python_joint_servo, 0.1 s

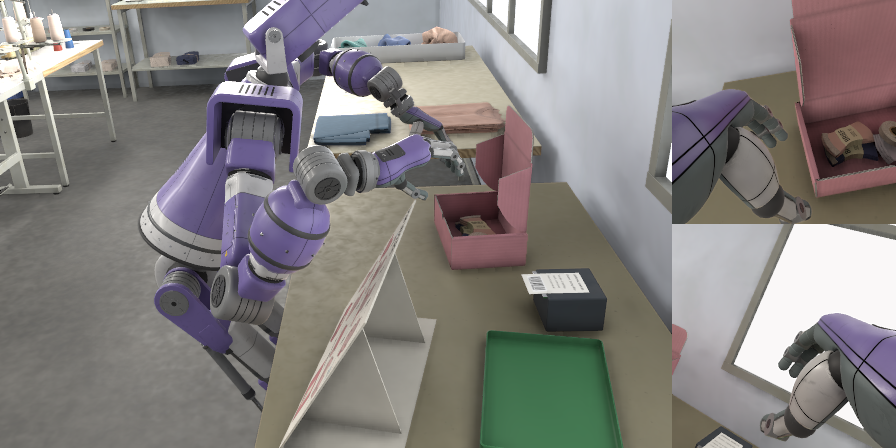R joints 19 43 63 127 96 -72 -7, 391 -380 1151, 62 39 -68, 70 13 71, 52, tips 15 13 125, 21 80 125, 4 80 126, -13 81 122. L joints 129 79 -109 133 60 -53 83, 456 215 969, 1 -38 -93, -98 -19 7, 70, tips 15 -4 124, 21 -89 125, 4 -89 125, -13 -90 122. Torso joints 416. Base. Camera 246 -1445 1579, -2 90 -43, 100 0 -5
right.servo_j([0.327, 0.749, 1.092, 2.216, 1.683, -1.250, -0.122])
right.gripper.move(0.052)
right.move_thumb(0.015, 0.013, 0.125)
right.move_index(0.021, 0.080, 0.125)
right.move_middle(0.004, 0.080, 0.126)
right.move_ring(-0.013, 0.081, 0.122)
left.servo_j([2.260, 1.382, -1.905, 2.314, 1.044, -0.930, 1.442])
left.gripper.move(0.070)
left.move_thumb(0.015, -0.004, 0.124)
left.move_index(0.021, -0.089, 0.125)
left.move_middle(0.004, -0.089, 0.125)
left.move_ring(-0.013, -0.090, 0.122)
torso.move(0.416)
base.move(0.000, 0.000, 0.000)

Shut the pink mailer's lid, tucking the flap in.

right.move_middle(0.004, 0.081, 0.126)
left.servo_j([2.260, 1.381, -1.905, 2.314, 1.044, -0.930, 1.442])
left.move_index(0.021, -0.090, 0.125)
left.move_middle(0.004, -0.090, 0.125)
base.move(0.006, 0.021, 0.011)
